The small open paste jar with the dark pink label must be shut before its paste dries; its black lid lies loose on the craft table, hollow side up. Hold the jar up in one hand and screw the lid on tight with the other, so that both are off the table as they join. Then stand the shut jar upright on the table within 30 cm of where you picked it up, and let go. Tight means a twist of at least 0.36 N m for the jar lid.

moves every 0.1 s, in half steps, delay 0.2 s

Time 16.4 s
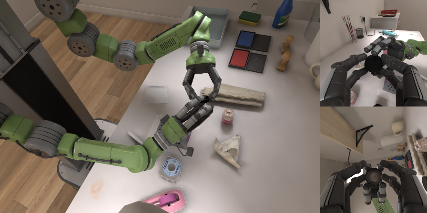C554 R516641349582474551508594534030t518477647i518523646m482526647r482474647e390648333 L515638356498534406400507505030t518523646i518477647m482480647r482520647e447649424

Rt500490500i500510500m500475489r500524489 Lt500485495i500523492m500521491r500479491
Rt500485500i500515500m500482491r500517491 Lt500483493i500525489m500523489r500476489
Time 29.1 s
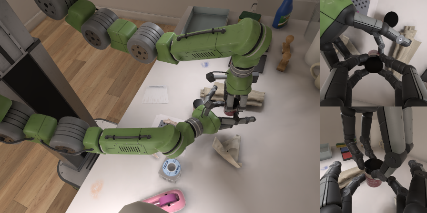C554 R538656358579523557558500419126t518421645i518583642m482526650r482475649e412643333 L539651358499600500529500596020t519518645i518482645m482484645r482517645e474612393

L496498501498598501500i504540475m505535480r505463479
L494498502498598501500i504540475m505535480r505463479
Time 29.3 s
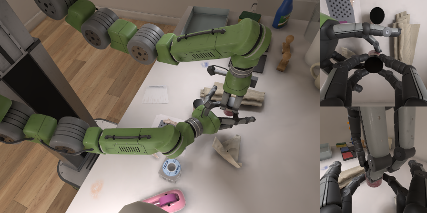C554 R538656358579523557558500419126t518421645i518583642m482526650r482475649e412643333 L539651358499600500562500579020t519518645i518482645m482484645r482517645e475613392

L494498502499598498500i504540475m505535480r505463479
L494498502499598498500i504540475m505535480r505463479
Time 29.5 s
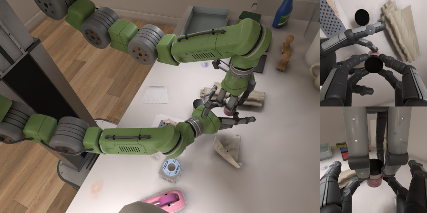C554 R538656358579523557558500419126t518421645i518583642m482526650r482475649e412643333 L539651358499600500581501558020t519518645i518482645m482484645r482517645e475613392

L496498501500586500500i504540475m505535480r505463479
L496498501500570500500i504540475m505535480r505463479
